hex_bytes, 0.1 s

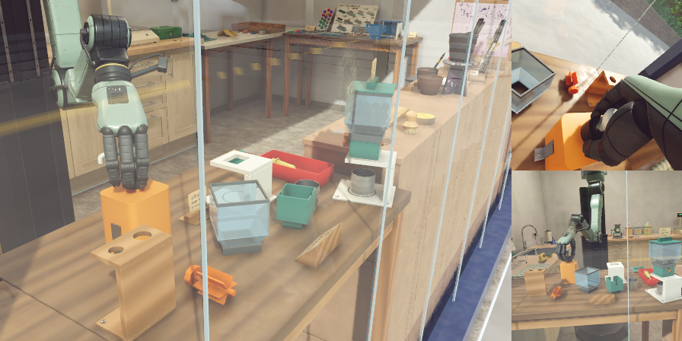R -214 339 833, 0 100 0, 31 0 -95, 36, tips 19 29 149, 27 84 150, 5 84 150, -16 79 145. Camera 490, 0 37 93, 100 -1 0

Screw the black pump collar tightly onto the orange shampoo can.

80080080080F7FC9A9D15800800800800800800800800800800800800
